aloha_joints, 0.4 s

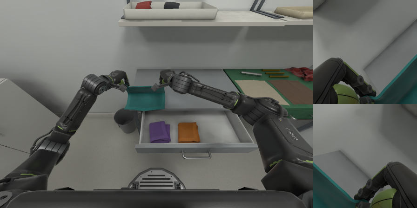R joints 70 31 -75 106 21 -65 64, 584 -35 887, 41 12 -91, 87 25 42, 0, tips 15 37 125, 24 49 125, 8 51 127, -10 43 56, -22 42 51. L joints 37 34 -27 111 29 -66 23, 583 176 883, 40 -11 -91, -87 25 -42, 0, tips 15 -38 126, 25 -48 125, 7 -51 126, -10 -43 56, -22 -41 51. Torso joints 315. Base. Head 0 50. Camera 100 0 1279, 64 0 -77, 0 -100 0
[0.642, 0.601, -0.471, 1.935, 0.508, -1.146, 0.398, 0.00, 0.015, -0.038, 0.126, 0.025, -0.048, 0.125, 0.007, -0.051, 0.126, -0.010, -0.043, 0.056, -0.022, -0.041, 0.051, 1.222, 0.548, -1.307, 1.856, 0.372, -1.132, 1.116, 0.00, 0.015, 0.037, 0.125, 0.024, 0.049, 0.125, 0.008, 0.051, 0.127, -0.010, 0.043, 0.056, -0.022, 0.042, 0.051, 0.315, 0.000, 0.000, 0.000, 0.000, 0.870]

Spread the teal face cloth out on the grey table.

[0.452, 0.641, -0.414, 2.082, 0.380, -1.007, 0.460, 0.00, 0.017, -0.058, 0.119, 0.022, -0.040, 0.122, 0.006, -0.042, 0.122, -0.010, -0.044, 0.056, -0.021, -0.041, 0.051, 1.125, 0.603, -1.336, 2.008, 0.126, -1.146, 1.253, 0.00, 0.017, 0.057, 0.118, 0.022, 0.041, 0.122, 0.006, 0.042, 0.122, -0.011, 0.043, 0.055, -0.021, 0.042, 0.051, 0.315, 0.000, 0.000, 0.000, 0.000, 0.870]
